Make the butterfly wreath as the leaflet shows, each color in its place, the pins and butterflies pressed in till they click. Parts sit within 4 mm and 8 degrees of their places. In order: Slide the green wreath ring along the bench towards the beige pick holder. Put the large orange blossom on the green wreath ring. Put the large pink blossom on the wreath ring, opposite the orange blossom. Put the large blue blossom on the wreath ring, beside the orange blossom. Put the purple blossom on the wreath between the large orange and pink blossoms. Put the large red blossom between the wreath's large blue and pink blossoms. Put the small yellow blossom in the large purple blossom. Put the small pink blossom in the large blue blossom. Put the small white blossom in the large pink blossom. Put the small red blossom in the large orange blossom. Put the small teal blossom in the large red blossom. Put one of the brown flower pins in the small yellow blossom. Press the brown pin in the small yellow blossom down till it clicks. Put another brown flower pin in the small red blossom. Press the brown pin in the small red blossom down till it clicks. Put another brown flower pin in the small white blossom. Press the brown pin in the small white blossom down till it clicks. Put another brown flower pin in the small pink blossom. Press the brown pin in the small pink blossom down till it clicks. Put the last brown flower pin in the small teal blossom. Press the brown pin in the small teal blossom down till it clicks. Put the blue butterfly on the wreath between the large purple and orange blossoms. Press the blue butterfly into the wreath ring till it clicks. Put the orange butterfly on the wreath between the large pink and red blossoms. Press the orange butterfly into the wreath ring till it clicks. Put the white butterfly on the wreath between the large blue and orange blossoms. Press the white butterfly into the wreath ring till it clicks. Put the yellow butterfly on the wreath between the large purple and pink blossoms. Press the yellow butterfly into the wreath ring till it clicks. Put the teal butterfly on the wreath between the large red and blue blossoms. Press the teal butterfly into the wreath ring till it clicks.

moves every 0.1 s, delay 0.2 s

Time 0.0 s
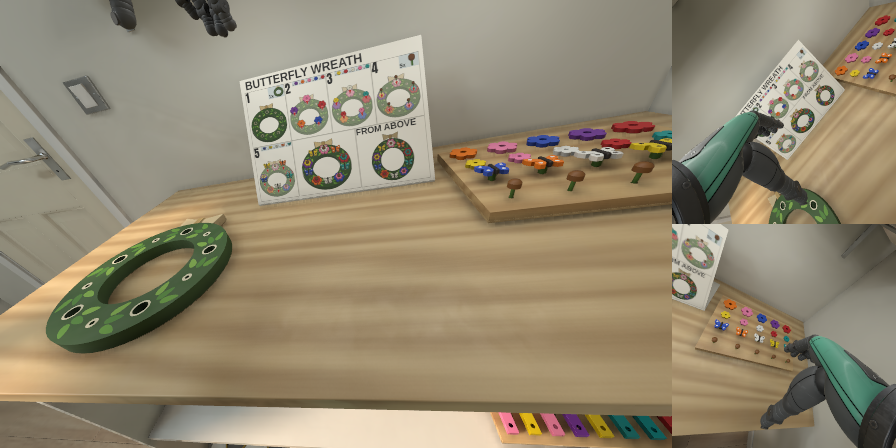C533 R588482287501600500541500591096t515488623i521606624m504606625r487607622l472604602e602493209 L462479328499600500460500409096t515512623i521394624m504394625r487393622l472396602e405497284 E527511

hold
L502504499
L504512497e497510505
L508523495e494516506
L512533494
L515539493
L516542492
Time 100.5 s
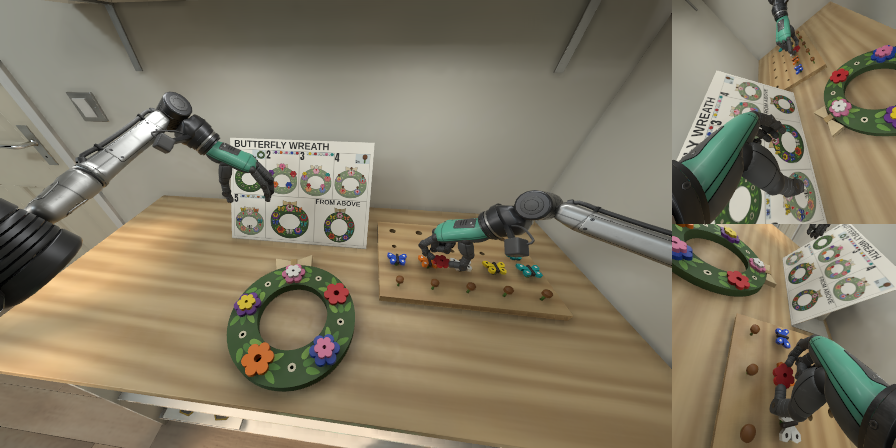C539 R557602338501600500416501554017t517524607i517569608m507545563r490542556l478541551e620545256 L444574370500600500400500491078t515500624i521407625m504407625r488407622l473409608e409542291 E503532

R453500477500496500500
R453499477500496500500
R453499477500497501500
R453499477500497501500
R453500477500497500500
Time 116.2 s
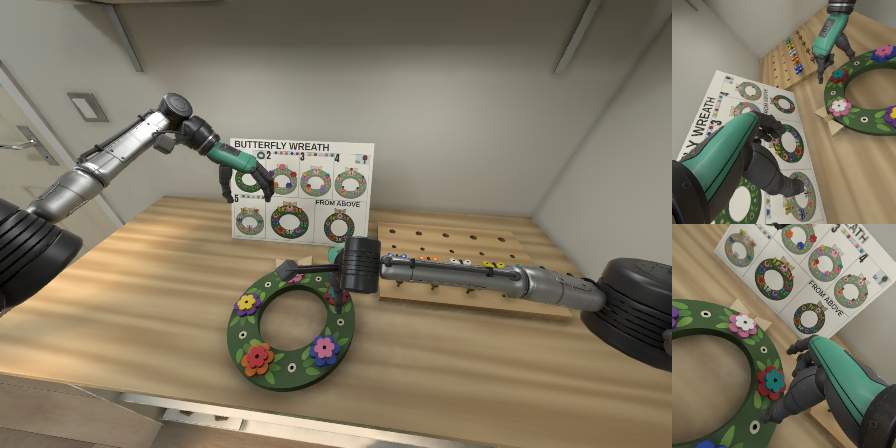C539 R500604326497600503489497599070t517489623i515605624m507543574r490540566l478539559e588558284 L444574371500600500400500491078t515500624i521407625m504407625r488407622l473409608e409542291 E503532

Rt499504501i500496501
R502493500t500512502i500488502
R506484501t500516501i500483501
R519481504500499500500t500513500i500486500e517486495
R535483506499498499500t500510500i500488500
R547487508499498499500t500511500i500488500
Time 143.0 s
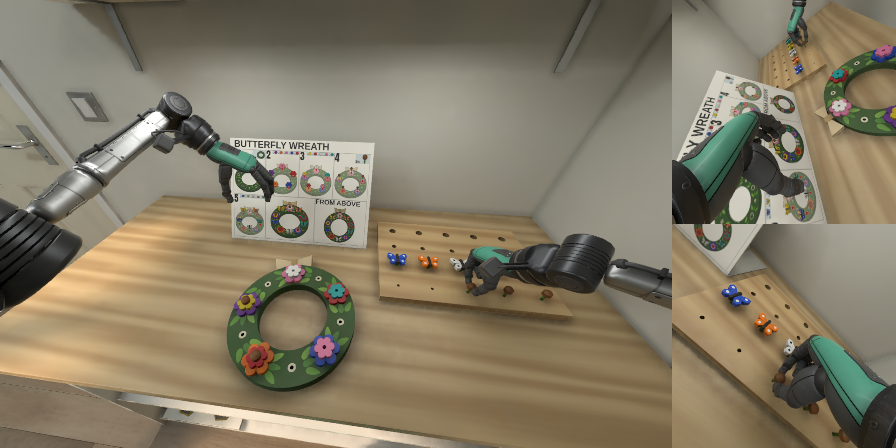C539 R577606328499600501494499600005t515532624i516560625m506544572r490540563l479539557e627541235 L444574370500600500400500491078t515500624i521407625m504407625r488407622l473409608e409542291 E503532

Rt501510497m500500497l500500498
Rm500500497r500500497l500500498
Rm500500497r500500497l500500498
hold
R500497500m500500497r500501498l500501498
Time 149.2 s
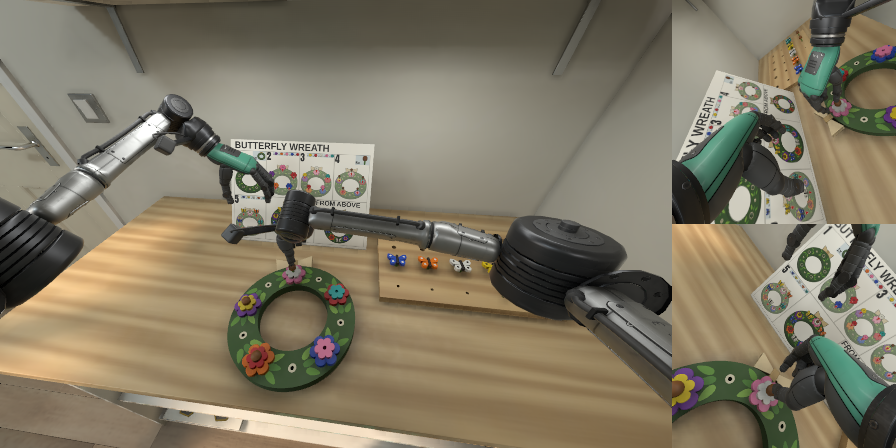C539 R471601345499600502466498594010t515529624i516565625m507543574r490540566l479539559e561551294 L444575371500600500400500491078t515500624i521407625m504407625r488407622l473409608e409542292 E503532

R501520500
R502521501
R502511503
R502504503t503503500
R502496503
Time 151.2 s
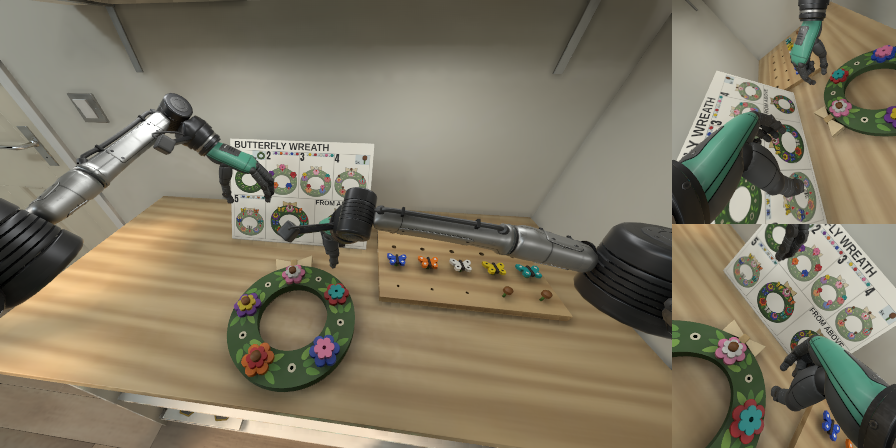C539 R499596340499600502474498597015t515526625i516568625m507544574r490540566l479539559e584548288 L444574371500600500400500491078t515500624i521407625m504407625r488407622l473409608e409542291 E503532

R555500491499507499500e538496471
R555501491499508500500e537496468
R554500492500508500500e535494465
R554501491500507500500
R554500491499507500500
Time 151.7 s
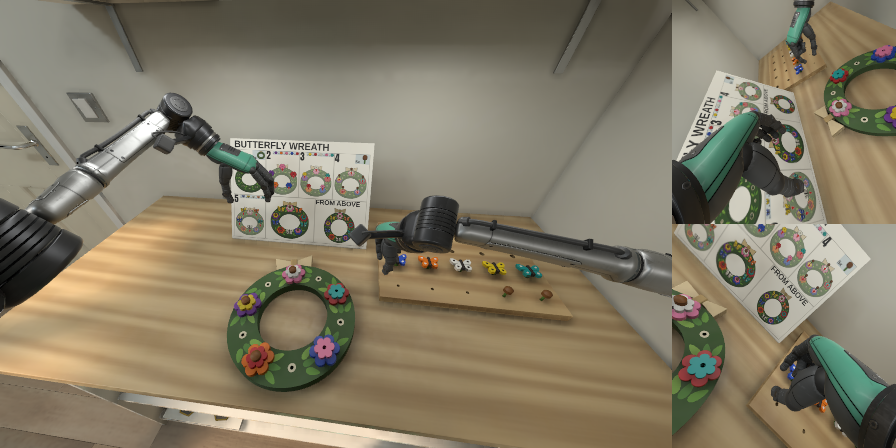C539 R532596335499600502489498599015t515526625i516568625m507544574r490540566l479539559e611546269 L444574370500600500400500491078t515500624i521407625m504407625r488407622l473409608e409542291 E503532

R554500491499508500500
R554500492500508499500
R554500492500507499500
R554500491500506500500
R555500491500506500500
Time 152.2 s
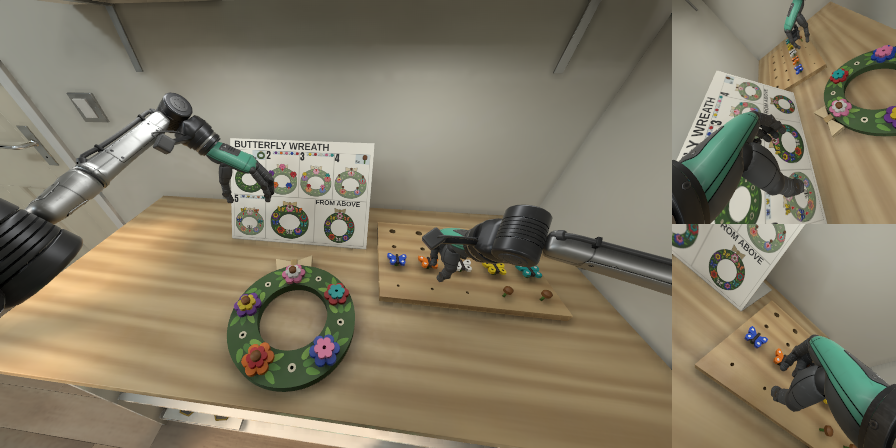C539 R562596331499600502503498600015t515526625i516568625m507544574r490540566l479539559e624542247 L444574371500600500400500491078t515500624i521407625m504407625r488407622l473409608e409542291 E503532

R554501491499505500500
R553502492499504500500
R550505492500503500500
R538509494
R523512496
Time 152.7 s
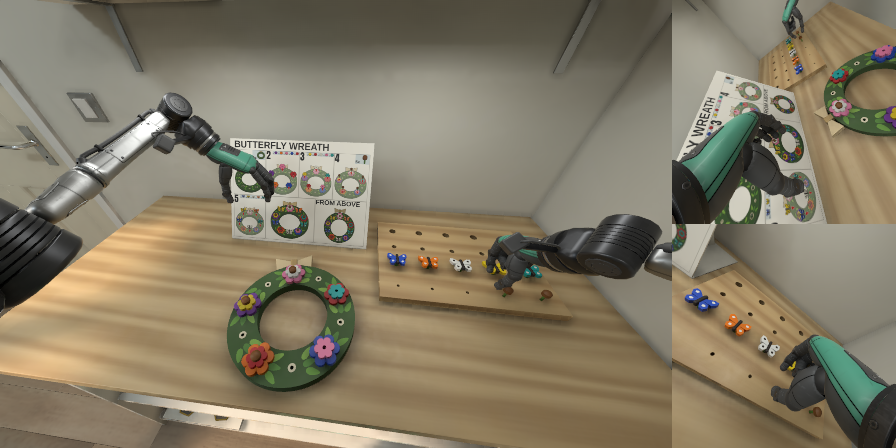C539 R591598326499600501512499599015t515526625i516568625m507544574r490540566l479539559e628537226 L444574371500600500400500491078t515500624i521407625m504407625r488407622l473409608e409542291 E503532

R511509498
R503503500
hold
hold
hold
hold
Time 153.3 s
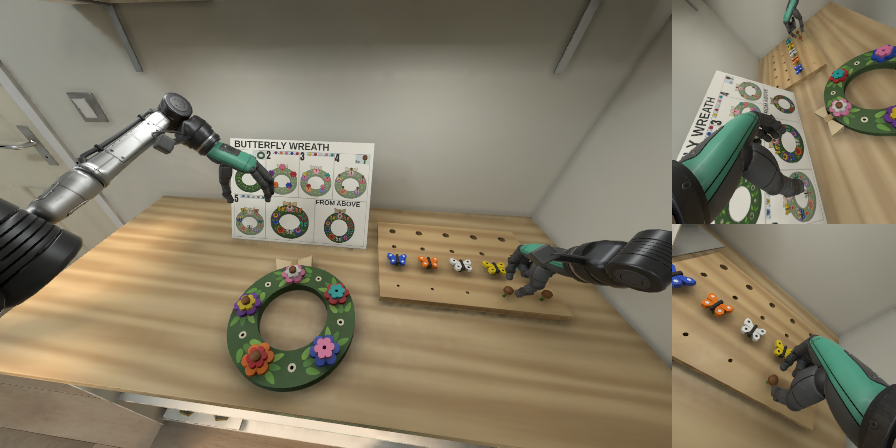C539 R597601325499600502512499599015t515526625i516568625m507544574r490540566l479539559e628536223 L444574371500600500400500491078t515500624i521407625m504407625r488407622l473409608e409542291 E503532

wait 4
R499508500
R499515500499500499500t500504500i499498500
R500514500t500506500i499496500
R500508500t500506500i500496500
R500503500t500505500i500495500
Rt500505500i501495500
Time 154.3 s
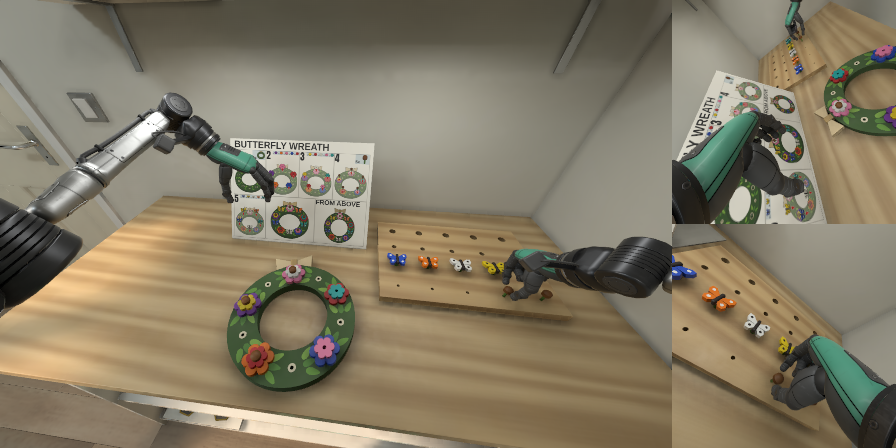C539 R597606325500600501512499599010t515530625i515565625m507544574r490540566l479539559e628537225 L444574371500600500400500491078t515500624i521407625m504407625r488407622l473409608e409542291 E503532

R500500499t500505500i501495500
Rt500503499i500497499
Rt501507497i501493497m500500498r500500498l500500499
Rt501510496i501490496m500500497r500500497l501500497
Ri501491497
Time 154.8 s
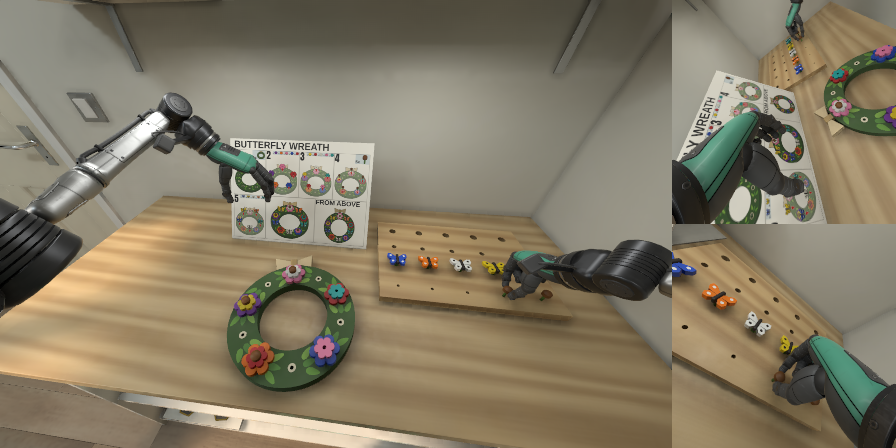C539 R597606325500600501512499599005t515533625i515562626m507544574r490540566l479539559e628537225 L444574371500600500400500491078t515500624i521407625m504407625r488407622l473409608e409542291 E503532

Rt501510497m500500497r500500497
Rm500500497r500500497l501500497
Rm500500497
Rm500500497r500500497
Rm500500497r500500497l500500498
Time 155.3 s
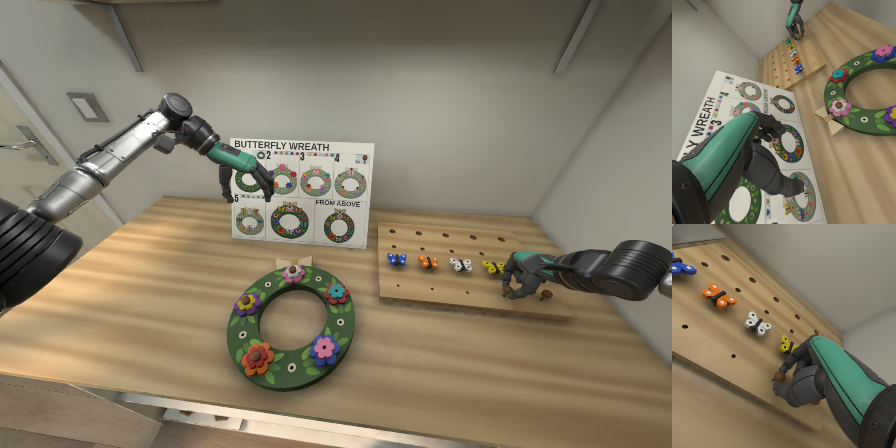C539 R597606325500600501512499599004t515533624i515561625m507544570r490540562l479539556e628537225 L444574371500600500400500491078t515500624i521407625m504407625r488407622l473409608e409542291 E503532

hold
R500496500m500500497r499501498l500501498
R500492500
R500487500m500500497r499501498l500501499
R499483500
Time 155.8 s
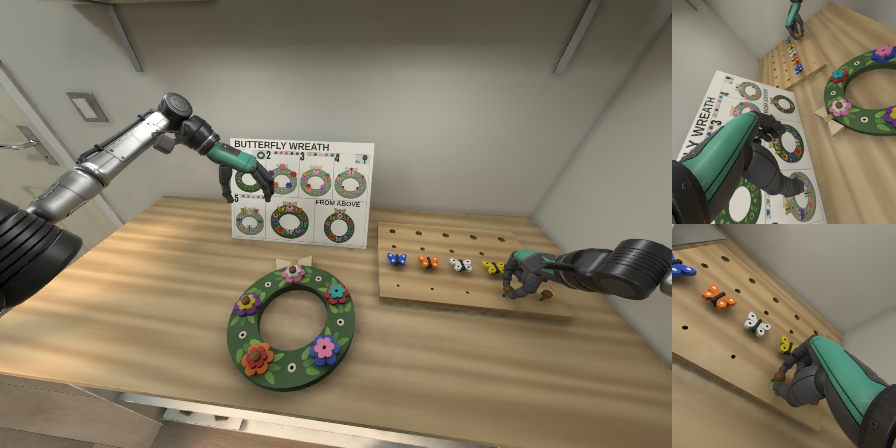C539 R597605325500600501512499599004t515533624i515561625m507544565r490541558l479540552e628537225 L444574371500600500400500491078t515500624i521407625m504407625r488407622l473409608e409542291 E503532

R493477499
R485474498500499500500m500501499r500502499l500501499
R470478496500498500500
R457486495500497500500
R450493494500496500500
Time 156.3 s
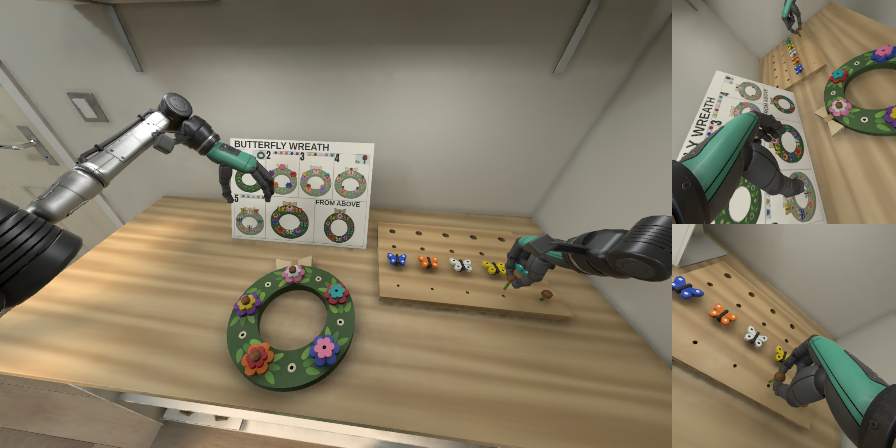C539 R592594325500600501511499599004t515533624i515561625m507544563r490542556l478541551e628536224 L444574371500600500400500491078t515500624i521407625m504407625r488407622l473409608e409542291 E503532

R448497494500496500500
R448499494500495501500e496505529
R449500494500495501500
R450499493500495500500
R449501490499495500500
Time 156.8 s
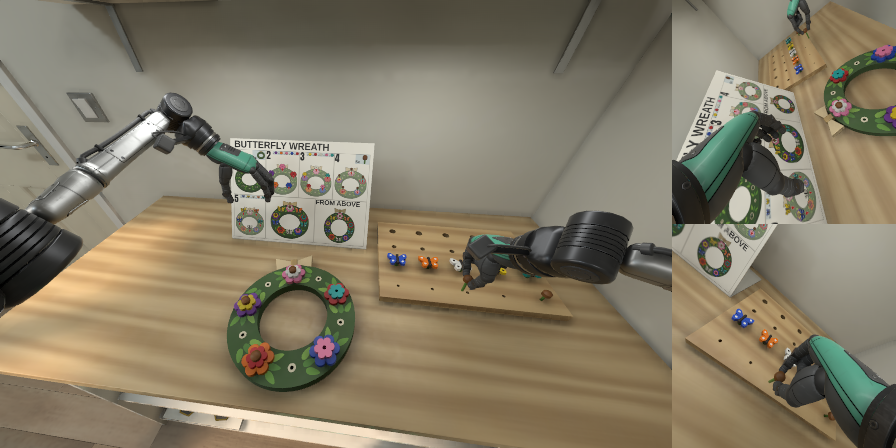C539 R562592321499600502503498600005t515533624i515561625m507545563r490543556l478541551e626539239 L444574371499600500400500491078t515500624i521407625m504407625r488407622l473409608e409542291 E503532

R449500488500495501500
R450499486500495501500
R452499483500495500500e480506537
R452499481500495500500e477505538
R453500480500495500500
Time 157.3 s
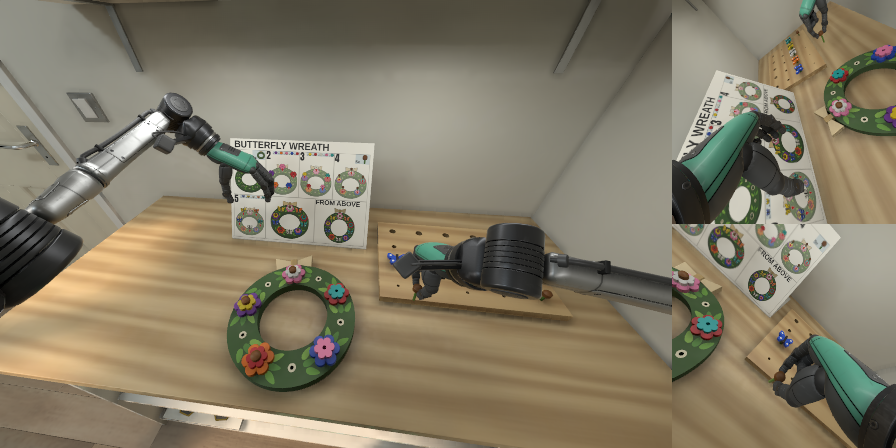C539 R535592314499600501493499600005t515533624i515561625m507545563r490543556l478541551e618544259 L444574371499600500400499491078t515500624i521407625m504407625r488407622l473409608e409542291 E503532

R453500478500495501500
R453499478500496501500
R453500478500496500500e458507536
R454502478e454507533
R457505480500498500500e454509527
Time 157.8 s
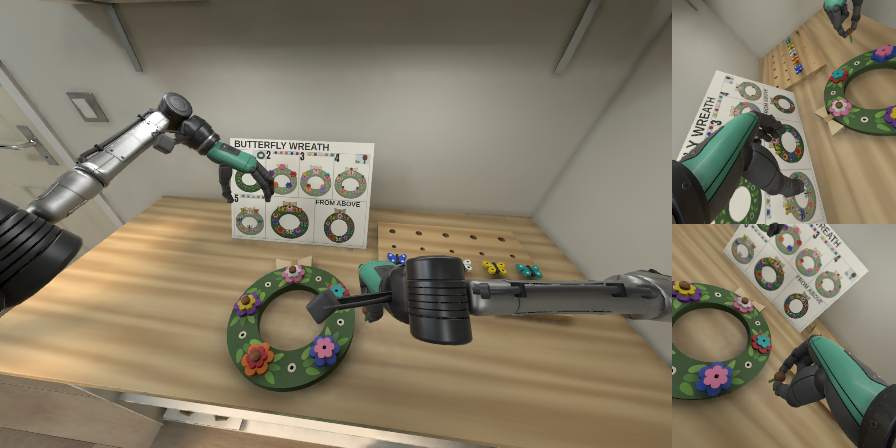C539 R509592302498600501485499599005t515533624i515561625m507545563r490543556l478541551e599549279 L444574371499600500400499491078t515500624i521407625m504407625r488407622l473409608e409542291 E503532

R468509485e465510517
R482511491e479508509
R492508496
hold
hold
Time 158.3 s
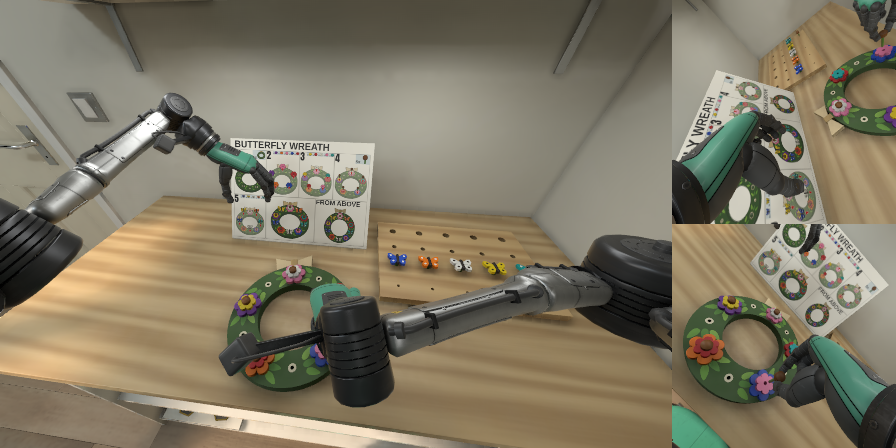C539 R494596296499600501483499599005t515533624i515561625m507545563r490543556l478541551e583553288 L444574370500600500400500491078t515500624i521407625m504407625r488407622l473409608e409542291 E503532

hold
hold
R501502498502500500500
R502505497503500501500
R501506498
R500507499
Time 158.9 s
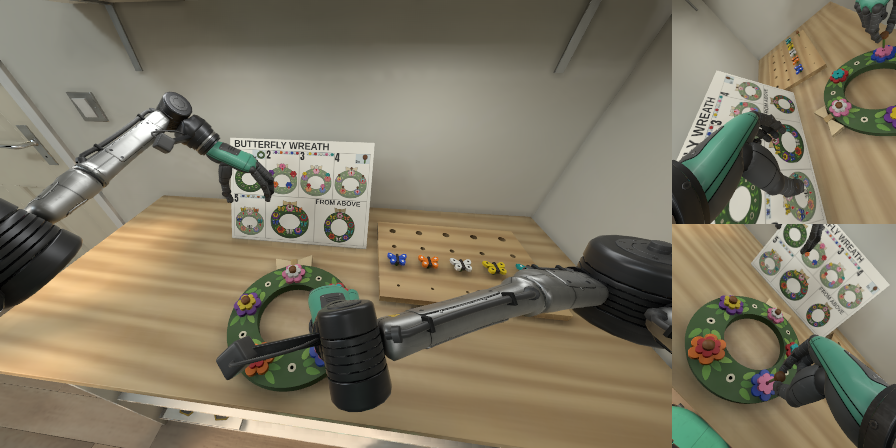C539 R494597295498600503483497599005t515533624i515561625m507545563r490543556l478541551e583553288 L444574370500600500400500491078t515500624i521407625m504407625r488407622l473409608e409542291 E503532

R500509500
R500512500
R500512500
R500510500t501507498i501493498
R500506500t500502500i500498500
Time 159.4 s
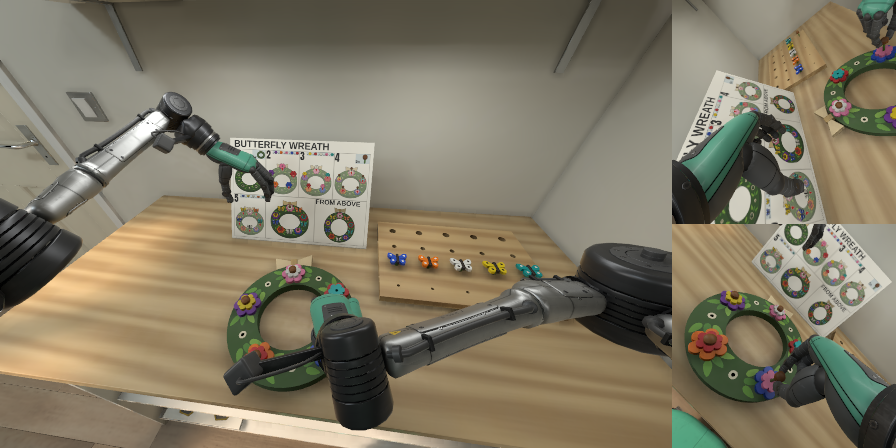C539 R495602295498600504483496598004t515534624i515561625m507545563r490543556l478541551e584556287 L444574370500600500400500491078t515500624i521407625m504407625r488407622l473409608e409542291 E503532

Rt500499500i500501500
Rt500498500i500501500
Rt500498500i500502500
hold
Rt500499500
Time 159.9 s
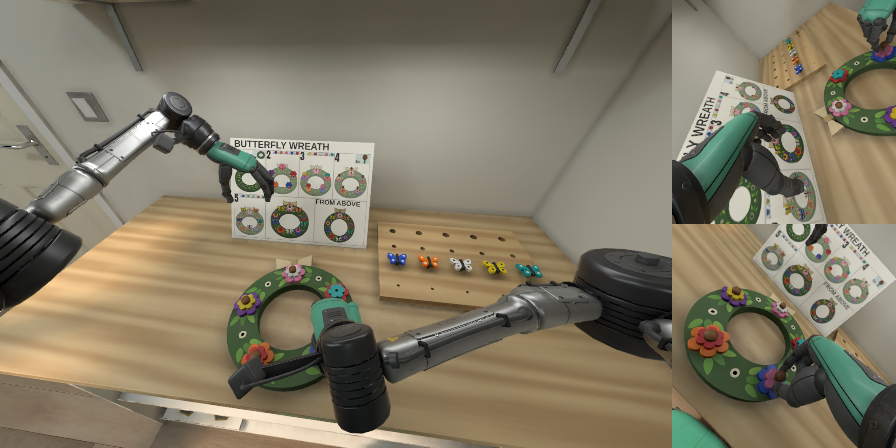C539 R494604295498600504483496598007t515532624i515563625m507545563r490543556l478541551e584557286 L444574370500600500400500491078t515500624i521407625m504407625r488407622l473409608e409542291 E503532

Rt500498500m500500502r500498502l500499502
Rm500499507r500498506l500498505
Rt500498500m500499505r500500505
Rm500497505r500499503
R500497500i500501500m499500505r500500502l501500502
R500488500m499500505r500500502
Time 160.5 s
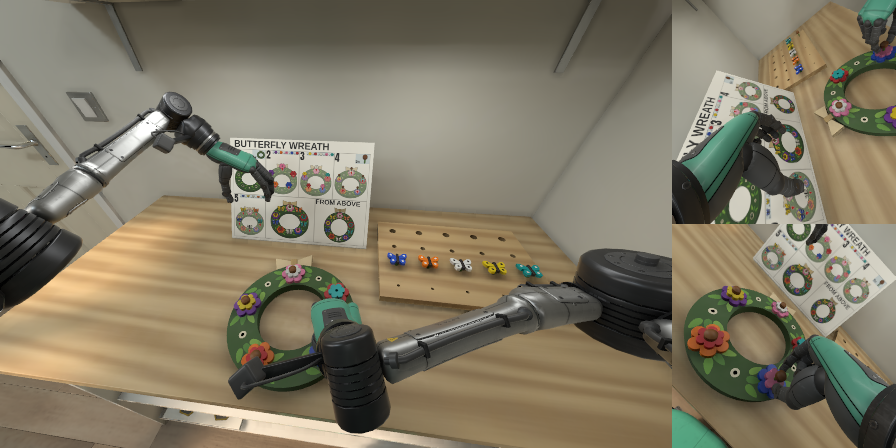C539 R494604295498600504483496598010t515529624i515565625m507543568r490541561l478539556e584557286 L444574370500600500400500491078t515500624i521407625m504407625r488407622l473409608e409542291 E503532

R500481501r500501503l501500502
R498485509499500499500m500500502r500500502e498490503
R496494516497499498500r500500502l500500502e498491503
R497502513l500500502
R499508504m500501501r500499501
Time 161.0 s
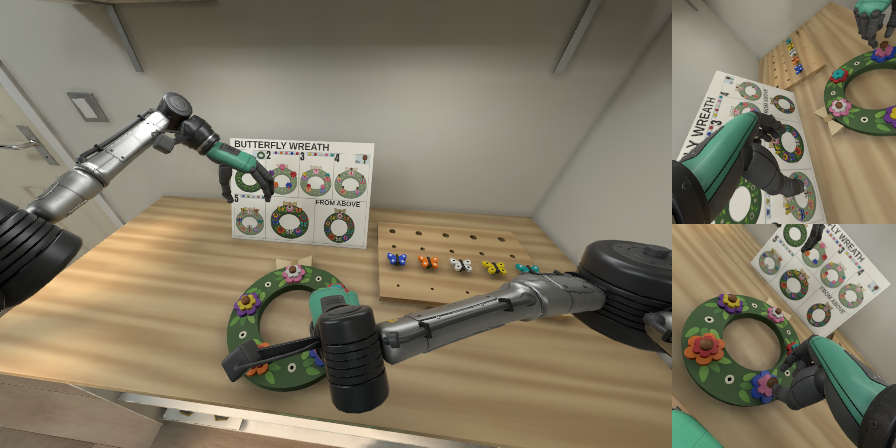C539 R494598298498600502483497599010t515529624i515566625m506543573r490541564l479539558e583554288 L444574371500600500400500491078t515500624i521407625m504407625r488407622l473409608e409542291 E503532

R500512500r500499501
R501516500
R501519500
R500519500
R501520500
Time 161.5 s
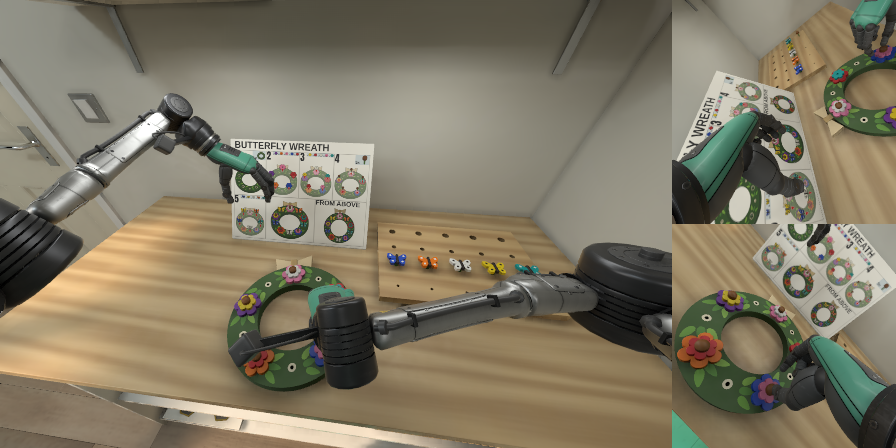C539 R493603300499600501482499598012t514527624i515566625m506544574r490540566l479539560e583555288 L444574371500600500400500491078t515500624i521407625m504407625r488407622l473409608e409542292 E503532

R502520502500501499500t502502501
R502510503t503504501
R502503503t504504501
R501495503t504505501e501495502
R501490501
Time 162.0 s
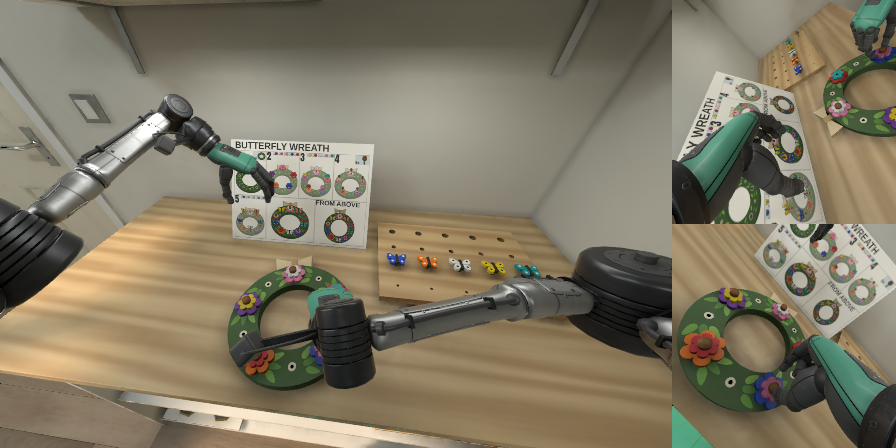C539 R493604300500600499483501598014t514525625i515566625m506544574r490540566l479539560e583556288 L444574371500600500400500491078t515500624i521407625m504407625r488407622l473409608e409542292 E503532

R500492500t502506500
R500496499t499501499
Rt498498499
hold
R501499501t499496500i500501500
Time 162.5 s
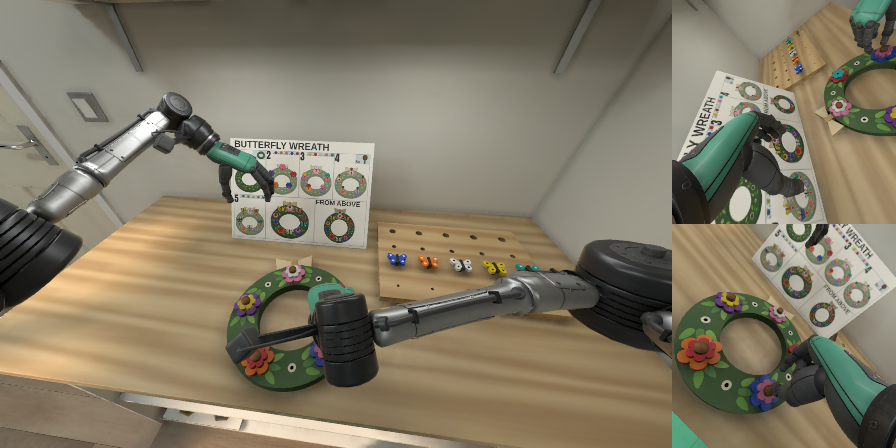C539 R493601300499600501483499598009t516530624i515566625m506544574r490540566l479539560e583554288 L444574371500600500400500491078t515500624i521407625m504407625r488407622l473409608e409542291 E503532

R507494502i500502500
R516488505500501500500
R531489510500502500500
R545493514500504500500t500499500e544488476
R551497516500505500500e548488469
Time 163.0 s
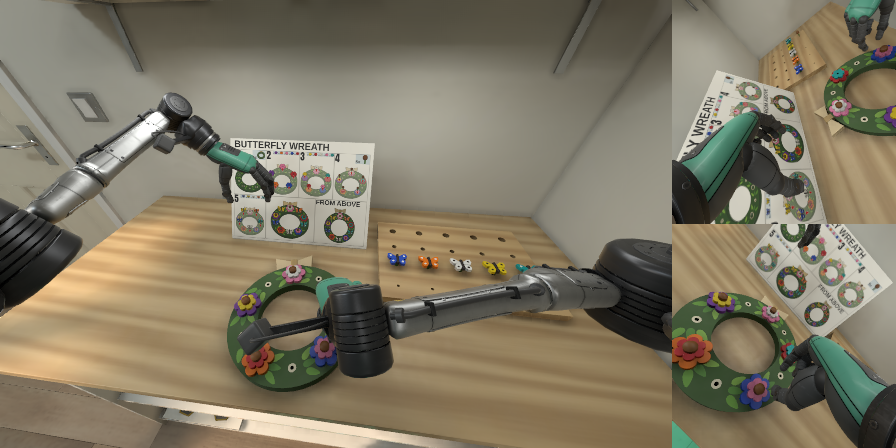C539 R501597302499600501484499599014t515526624i516568625m506544574r490540566l479539560e591552284 L444574371500600500400500491078t515500624i521407625m504407625r488407622l473409608e409542291 E503532

R552499516500505500500e545490464
R552500517500506500500e541490461
R552500517500507500500e535490460
R552500517500507500500e530490460
R552501516500507500500e524490461
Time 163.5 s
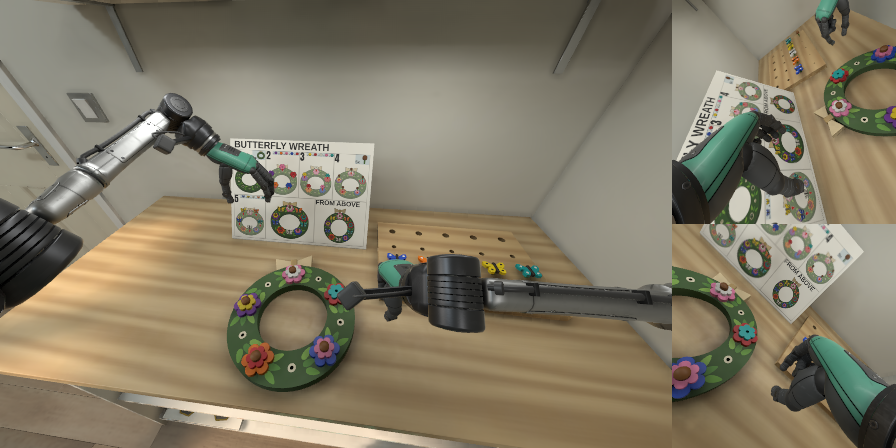C539 R529596312499600501495499600015t515526624i516568625m506544574r490540566l479539560e614546265 L444574371500600500400500491078t515500624i521407625m504407625r488407622l473409608e409542291 E503532

R552500515500507500500
R553499513500508500500
R553500510501508499500
R554500508500508499500
R554500505500507500500
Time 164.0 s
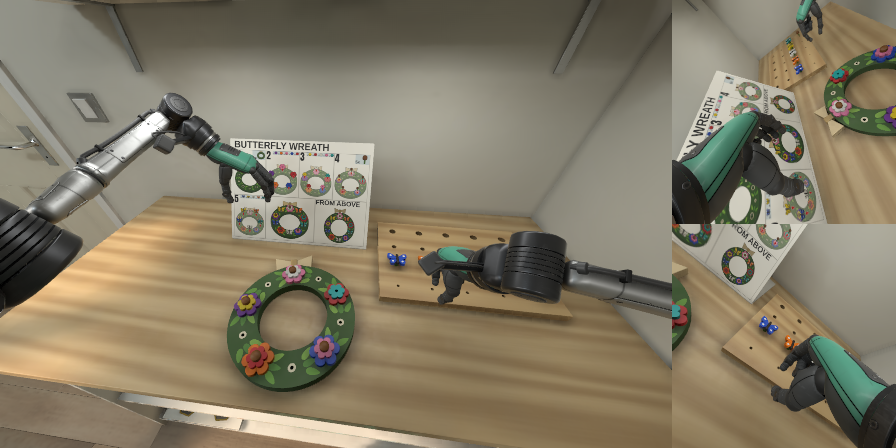C539 R558596319499600501509499600015t515526624i516568625m506544574r490540566l479539560e625541243 L444574371500600500400500491078t515500624i521407625m504407625r488407622l473409608e409542291 E503532

R554500503500507500500
R554500502500507500500
R554500502500506500500
R554500502500506500500
R554501502500505500500
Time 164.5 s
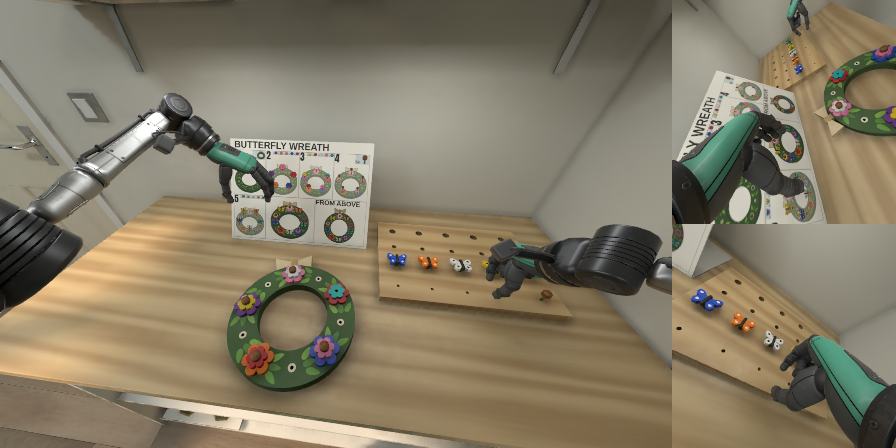C539 R584596321499600501521499598015t515526624i516568625m506544574r490540566l479539560e628537228 L444574371500600500400500491078t515500624i521407625m504407625r488407622l473409608e409542291 E503532

R554502502501504500500
R551505502501503499500
R538509501
R522512501
R510508501500500500500
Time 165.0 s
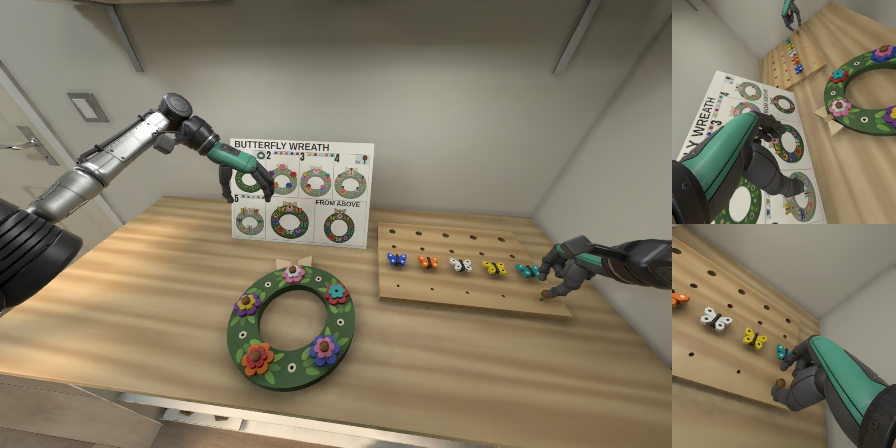C539 R614599323499600502528499596015t515526624i516568625m506544574r490540566l479539560e628534217 L444574371500600500400500491078t515500624i521407625m504407625r488407622l473409608e409542291 E503532

hold
hold
hold
hold
R499508500
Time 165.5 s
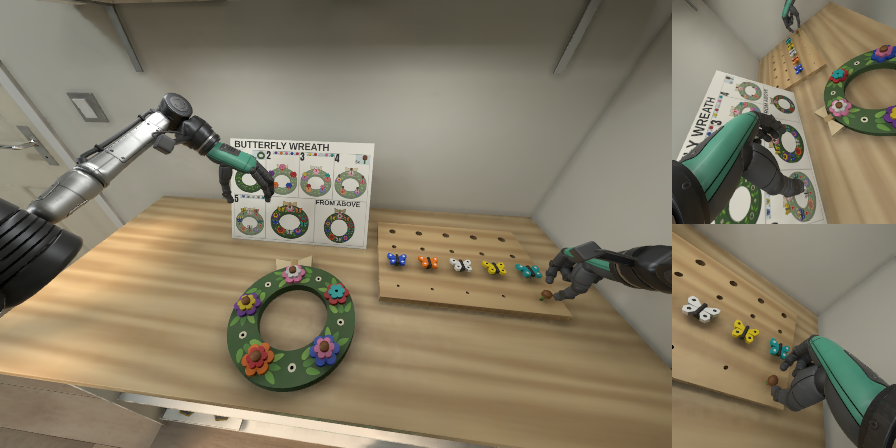C539 R617601323499600502528499596015t515526624i516568625m506544574r490540566l479539560e628534217 L444574371500600500400500491078t515500624i521407625m504407625r488407622l473409608e409542291 E503532

R499516500499500500500t500503500i499498500
R499514500t500505500i500495500
R500508500t500505500
Rt500505500i500495500
Rt500504500i500495500
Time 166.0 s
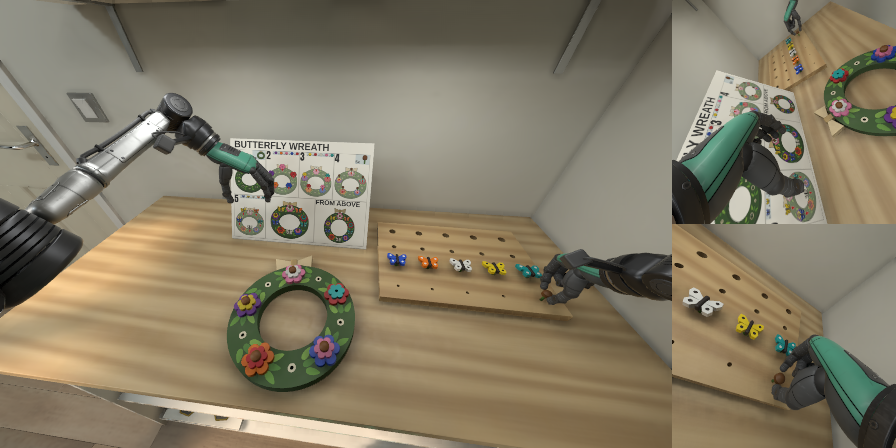C539 R616606323499600501528500596009t515530624i515564625m506544574r490540566l479539560e628534219 L444574371500600500400500491078t515500624i521407625m504407625r488407622l473409608e409542291 E503532

Rt500504500i500495500
Rt500502499i500497499
Rt500507498i501493498m500500498r500500499l500500499
Rt501510496i502490496m500500497r500500497l501500497
Rt501510497
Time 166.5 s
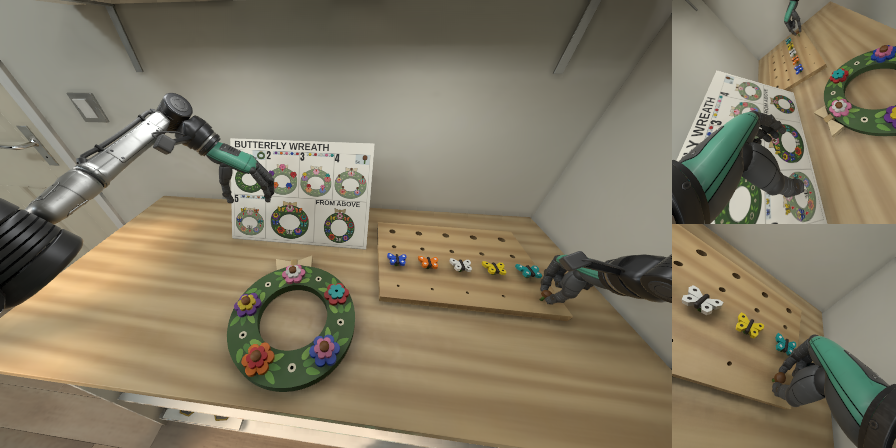C539 R617607323499600501528499596006t515532624i515561626m506544574r490540566l479539559e628534219 L444574371500600500400500491078t515500624i521407625m504407625r488407622l473409608e409542291 E503532

Rt501511497i502490497m500500497r500500497
Rm500500497r500500497l501500497
Rm500500497
Rm500500497r500500497
Rm500500497r500500497l500500498
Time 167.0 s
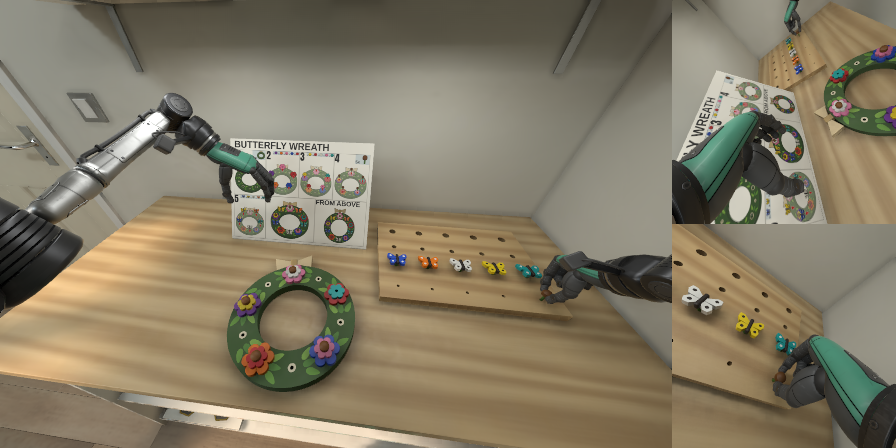C539 R617607323499600501528499596004t515533624i516561626m506544569r490540561l480539555e628534219 L444574371500600500400500491078t515500624i521407625m504407625r488407622l473409608e409542291 E503532

hold
R500497500m500500497r500501498l500501498
R500492500
R500487499
R498482499m500501498r499501499l500501499
R491476500e501501496
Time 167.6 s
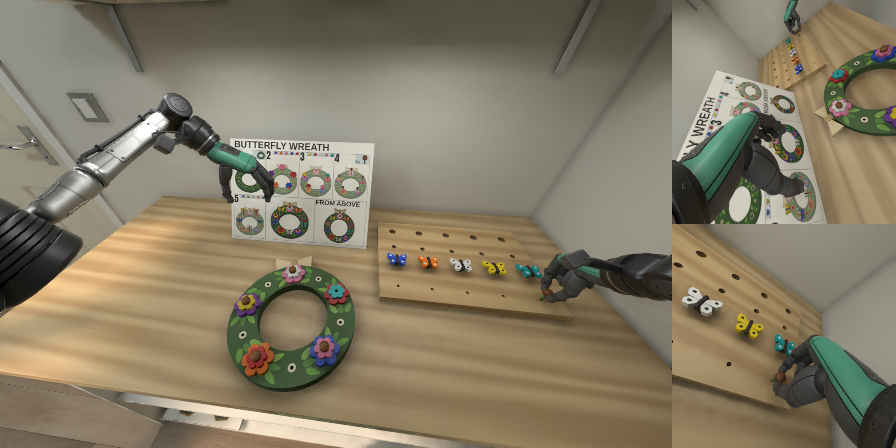C539 R617604323499600501528499596004t515533624i516561626m507544565r491541558l479540552e628534218 L444574371500600500400500491078t515500624i521407625m504407625r488407622l473409608e409542291 E503532

R482473501500498500500e501503499
R467478501500496500500m500500499r500501499l500501499
R453486501500495500500
R446493502500494500500
R445498502500493500500
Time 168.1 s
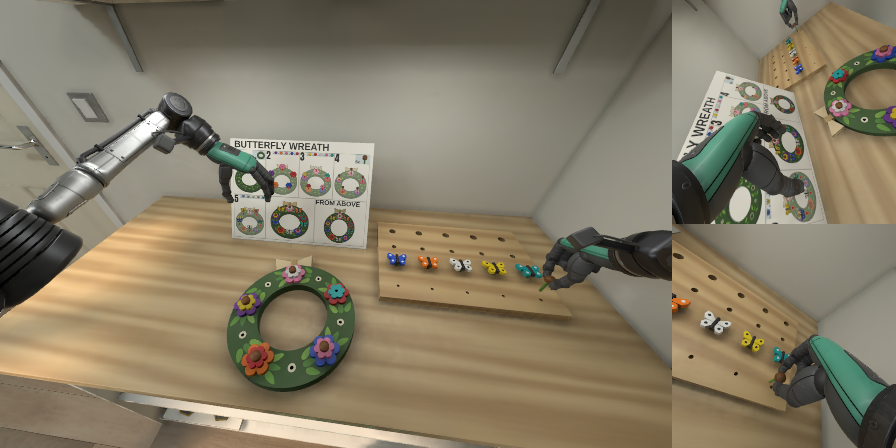C539 R606593323499600501524499597005t515533624i516561626m507545563r490542556l478541551e628535219 L444574371500600500400500491078t515500624i521407625m504407625r488407622l473409608e409542291 E503532

R445500502500492500500
R445500502499491500500
R444499502500491500500t502510498r500501499
R444499501500491501500
R445500501500491501500e491507537
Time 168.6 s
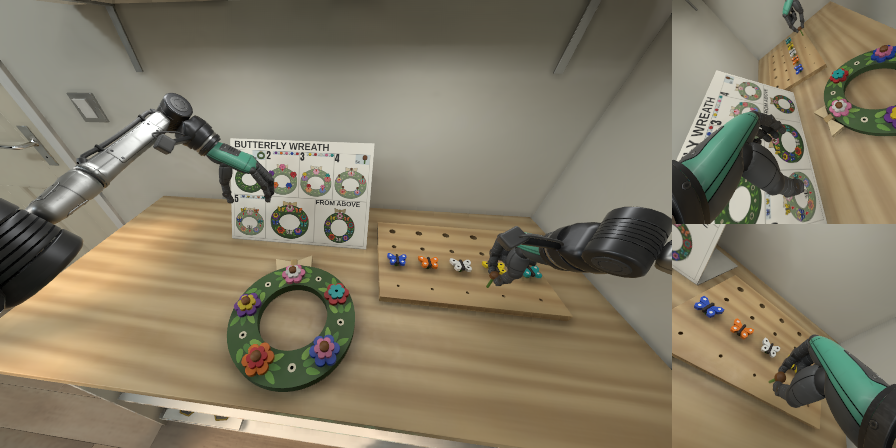C539 R576592324500600501510499599005t515533624i516561626m507545563r490542556l478542551e627538235 L444574371499600500400499491078t515500624i521407625m504407625r488407622l473409608e409542291 E503532

R445500502500491500500e488504541
R445499502500491500500e483506543
R445499502500491500500e480508543
R444499502500492500500e476508543
R444500501500492500500e472507542
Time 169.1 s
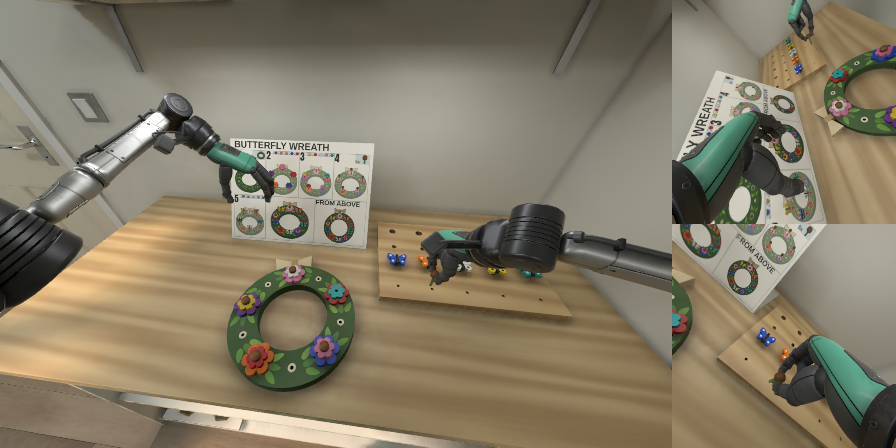C539 R548592325499600501495499600005t516533625i516561626m507545563r490543555l478542551e622541252 L444574371499600500400499491078t515500624i521407625m504407625r488407622l473409608e409542291 E503532

R445499501501493501500e467506540
R445500501500494501500e465506538
R446501502500495500500e461506536
R449504502500496500500e460506531
R461509501e469507521
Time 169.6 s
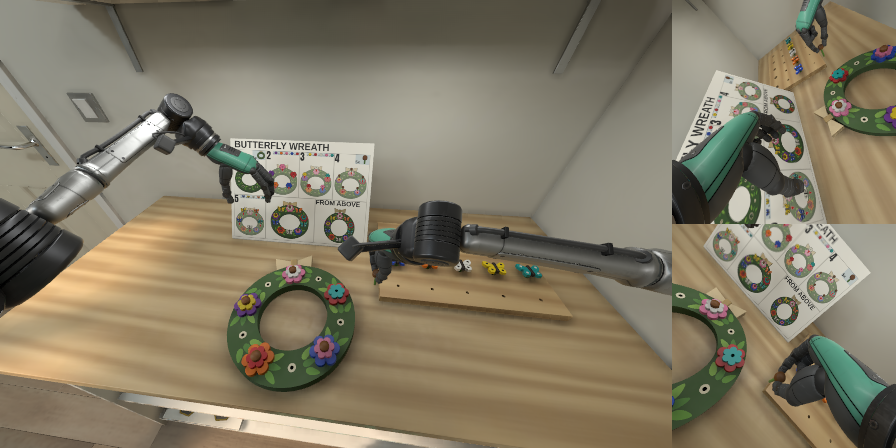C539 R515592326499600500480500598005t516533625i516561626m507545563r490543555l478542551e601545279 L444574371499600500400499491078t515500624i521407625m504407625r488407622l473409608e409542291 E503532

R476512500
R490508499501500501500
hold
hold
R500500500
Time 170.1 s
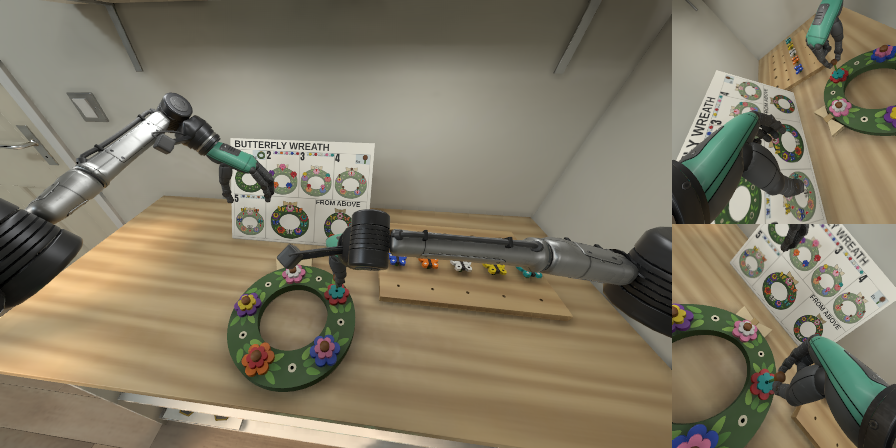C539 R500596326499600501477499597005t516533625i516561626m507545563r490543555l478542551e591548285 L444574371500600500400500491078t515500624i521407625m504407625r488407622l473409608e409542291 E503532

hold
hold
hold
R500502500500500499500
R500506500500500498500
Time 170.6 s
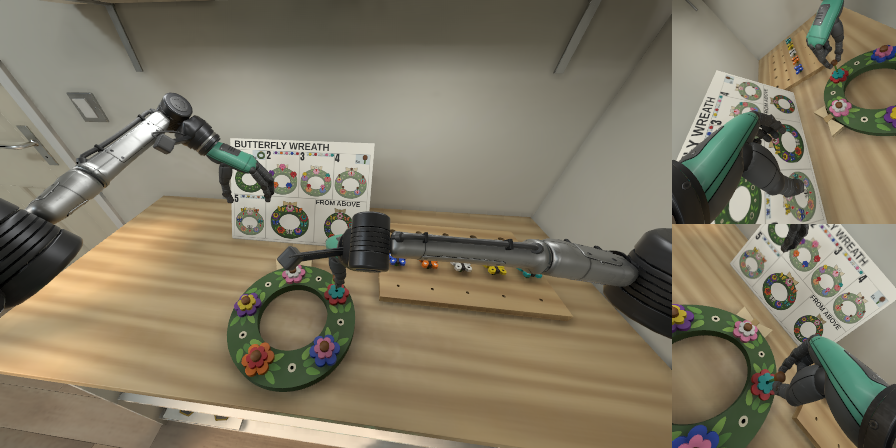C539 R500596326499600501477499597005t516533625i516561626m507545563r490543555l478542551e591548285 L444574371500600500400500491078t515500624i521407625m504407625r488407622l473409608e409542291 E503532

R499508500
R500508500
R500509499
R500511499
R500512499
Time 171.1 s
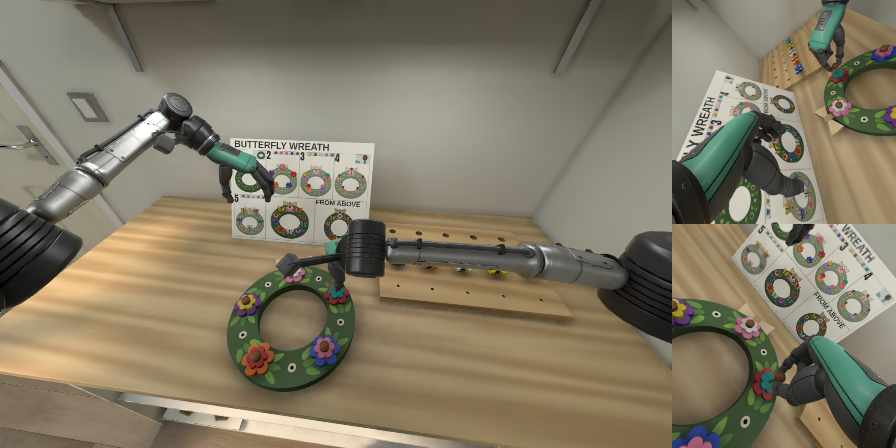C539 R500600326501600501477499597005t516533625i516561626m507545563r490543555l478542551e590549285 L444574371500600500400500491078t515500624i521407625m504407625r488407622l473409608e409542291 E503532

R500511499t501508498i500492498
Rt500503499i500497499
Rt500499500i500501500
Rt500498500i501501500
Rt500498500i500502500
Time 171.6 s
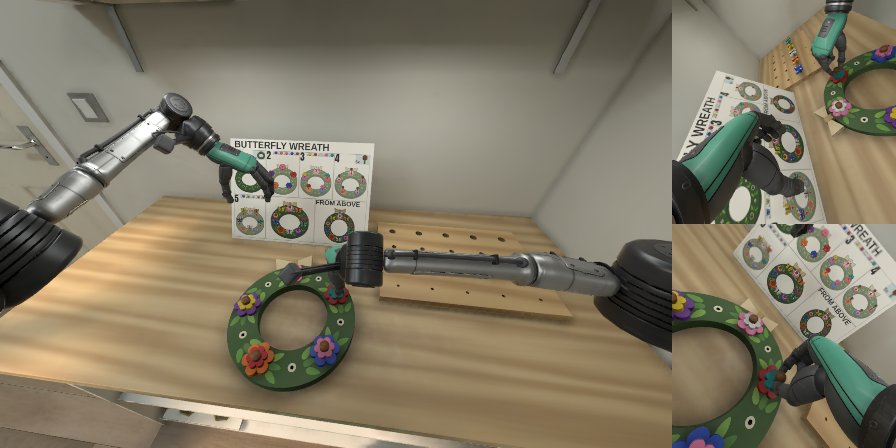C539 R500604326500600501477499597006t516532625i516562626m507545563r490543555l478542551e590552285 L444574371500600500400500491078t515500624i521407625m504407625r488407622l473409608e409542291 E503532

Rt500498500i500502500
Rt500497500i500504500
Rt500497500i500502500m500500502r500499502l500499501
Rm500499506r500499504l500498504
Ri499500500r500498507l500499503
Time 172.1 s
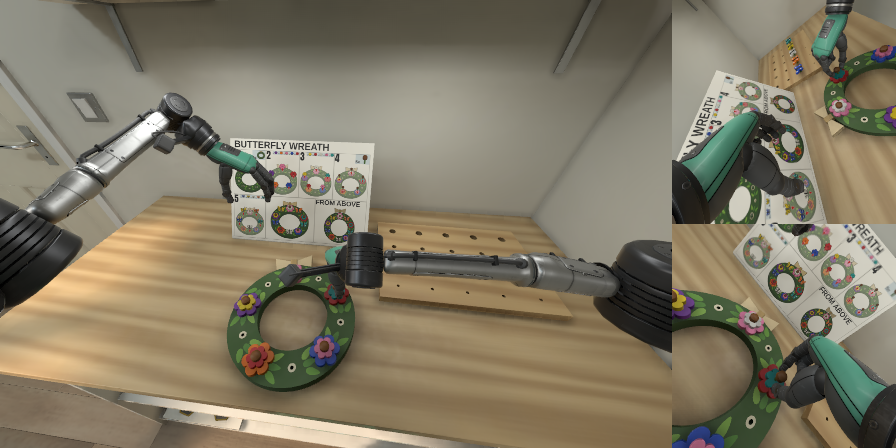C539 R500604326501600501477499597012t515529625i516566626m507545563r490542556l478542551e590552285 L444574371500600500400500491078t515500624i521407625m504407625r488407622l473409608e409542291 E503532

Rl501499506
Rt499500500m500500502l500500503
Ri500499500m500500502r500500502l500500503
Rt500501500r500500502l500500502
Rm500500502
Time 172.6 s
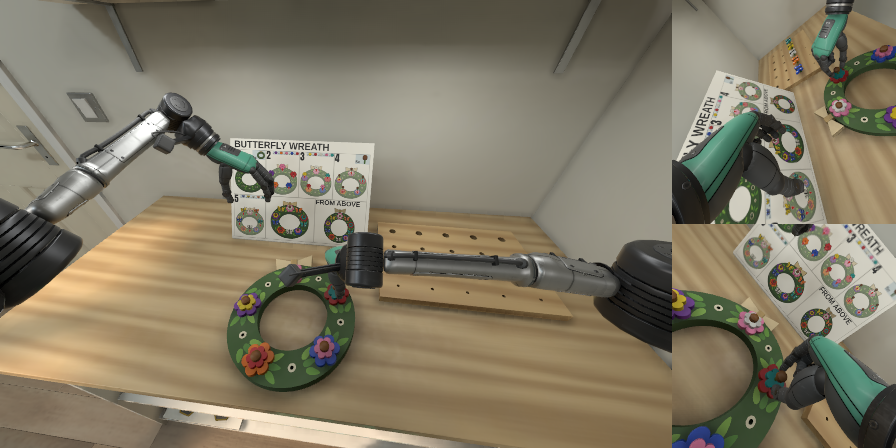C539 R500604326501600501477499597012t515528625i515566626m507544570r490541564l478540557e590552285 L444574371500600500400500491078t515500624i521407625m504407625r488407622l473409608e409542291 E503532

R500498500m500500502r500500502
R500488500r500500502l500500501
R500480501m499500502
R499484509m499500502l500499501e498490503
R497494516500500501500l501499501e496494504
R497503512m500500502
